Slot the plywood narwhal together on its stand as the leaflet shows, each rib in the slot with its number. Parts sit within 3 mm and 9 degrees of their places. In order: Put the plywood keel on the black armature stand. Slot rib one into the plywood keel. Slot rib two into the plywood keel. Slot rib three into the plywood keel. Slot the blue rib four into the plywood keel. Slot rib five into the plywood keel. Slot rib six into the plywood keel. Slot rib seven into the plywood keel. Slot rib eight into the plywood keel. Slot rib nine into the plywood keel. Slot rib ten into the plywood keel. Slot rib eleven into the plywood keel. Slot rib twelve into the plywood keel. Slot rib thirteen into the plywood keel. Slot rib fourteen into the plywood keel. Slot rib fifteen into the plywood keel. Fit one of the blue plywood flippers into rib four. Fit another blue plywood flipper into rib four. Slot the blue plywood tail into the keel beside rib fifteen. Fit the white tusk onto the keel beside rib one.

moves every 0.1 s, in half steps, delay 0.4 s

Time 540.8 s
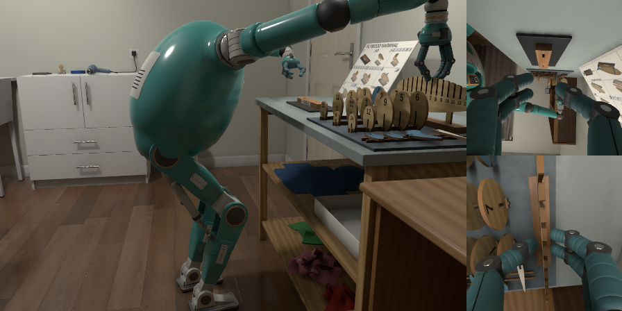C514 R644519549506600501599494515014t500484645i512515646m488515646e568475543 L574524736512547412599500513028t500523645i512478647m488478647e494488779

Rt500504500
Rt500499500i500498500m500498500
R500498500t500507496i500495497m500495497
R500486500t500516492i500489494m500489494e501486504
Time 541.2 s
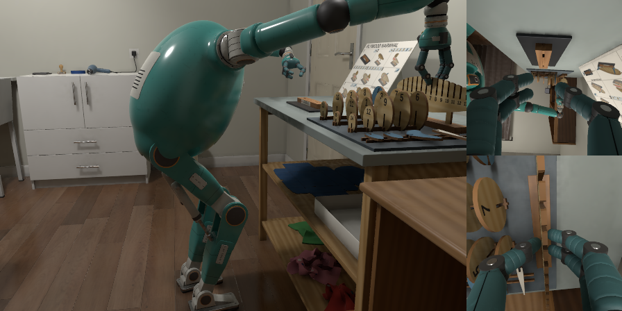C514 R644521549506600501599494514006t500488645i512511646m488511646e567476542 L574524736512547412599500513028t500523645i512478647m488478647e494488779

R500470503t500522488i500484492m500484492e500484507
R492456513i500485493m500485493
R482450526
R472452553t500519490
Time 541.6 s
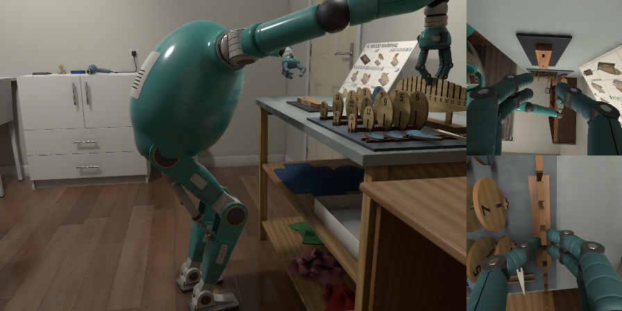C514 R644521549506600501599494515002t500489645i512509646m488509646e567475543 L574524736512547412599500513028t500523645i512478647m488478647e494488779

R466464579
R468478595
R471490600
R475496602
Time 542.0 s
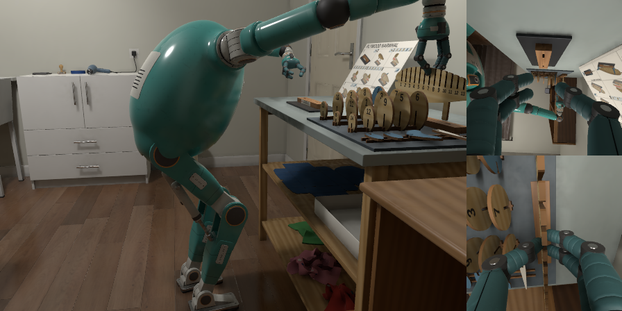C514 R643512552506600501599494515000t500491644i512508646m488508646e567472543 L574524737512547412599500513028t500523645i512478647m488478647e494488779

R475498602502500499500e511488519
R474496603e516488525
R473494602e521492532
R475498602
